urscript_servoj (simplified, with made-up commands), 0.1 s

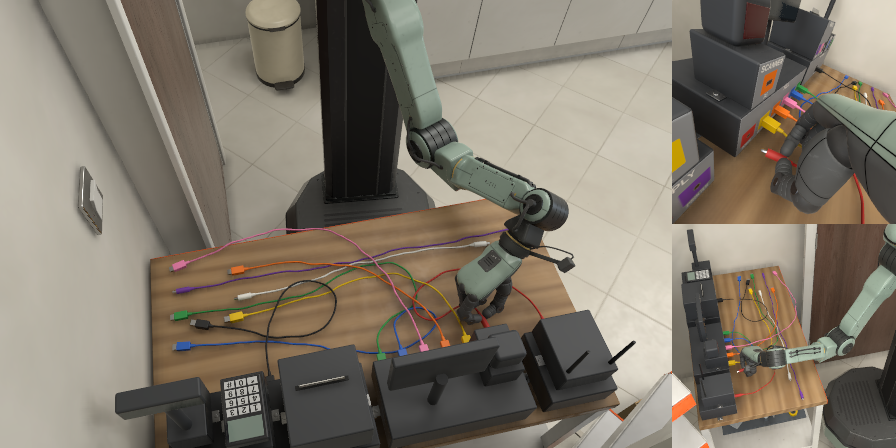R joints -27 31 86 -46 -102 91, 705 146 23, 32 0 -95, 27 -96 9, 0, tips 22 43 129, 24 67 132, 8 54 76, -14 52 67. Torso joints 573. Base. Camera 1149 -177 1108, -55 4 -84, 9 100 -2
servoj([-0.4760, 0.5330, 1.4940, -0.8029, -1.7833, 1.5921])
rq_move(255)
set_thumb([0.022, 0.043, 0.129])
set_index([0.024, 0.067, 0.132])
set_middle([0.008, 0.054, 0.076])
set_ring([-0.014, 0.052, 0.067])
set_torso([0.573])
set_base([0.000, 0.000, 0.0000])

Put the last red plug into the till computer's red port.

servoj([-0.4827, 0.5977, 1.3740, -0.8430, -1.8340, 1.7042])
set_thumb([0.024, 0.053, 0.124])
set_index([0.026, 0.057, 0.126])
set_middle([0.008, 0.054, 0.077])
set_base([0.000, 0.000, 0.0001])
